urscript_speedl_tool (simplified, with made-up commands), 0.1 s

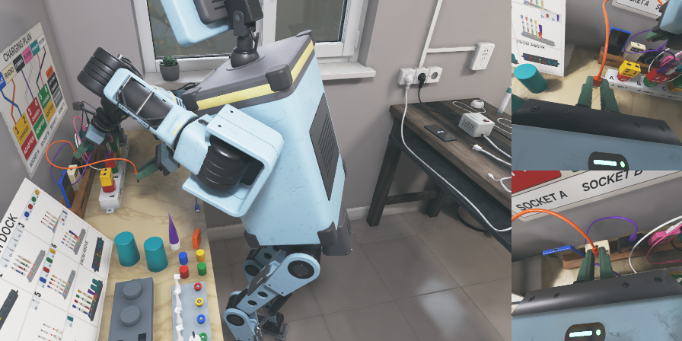R -561 608 943, -68 72 -17, -22 2 98, 10. L -335 612 840, -84 51 -19, -21 0 98, 15. Base. Camera 1580, 1 58 82, 100 -2 0

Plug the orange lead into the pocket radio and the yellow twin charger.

right: speedl(in_tool([0.023, -0.001, 0.078, 0.02, -0.02, 0.03]), a=5)
right: rq_move(255)
left: speedl(in_tool([0.000, 0.000, 0.000, 0.00, 0.00, 0.00]), a=5)
left: rq_move(255)
set_base([0.000, 0.000, 0.00])
